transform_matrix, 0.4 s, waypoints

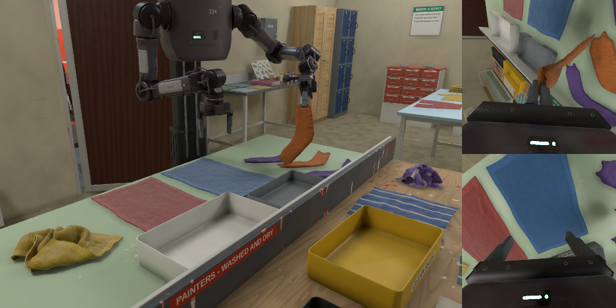R 368 -75 210, 0 0 -100, 0 100 0, 110. L 432 311 290, 52 -48 -71, -42 58 -70, 4. Base. Camera 1564 -671 562, -83 46 -31, 49 87 0
right matrix: -1.000 0.000 -0.002 0.368 0.000 1.000 -0.001 -0.075 0.002 -0.001 -1.000 0.210; gripper: 0.110
left matrix: -0.748 -0.419 0.515 0.432 -0.657 0.580 -0.482 0.311 -0.097 -0.699 -0.709 0.290; gripper: 0.004
base: 0.000 0.000 0.000

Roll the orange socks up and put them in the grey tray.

right matrix: -1.000 0.000 -0.001 0.368 0.000 1.000 0.000 -0.075 0.001 0.000 -1.000 0.210
left matrix: -0.762 -0.440 0.475 0.417 -0.643 0.603 -0.473 0.342 -0.078 -0.665 -0.742 0.238
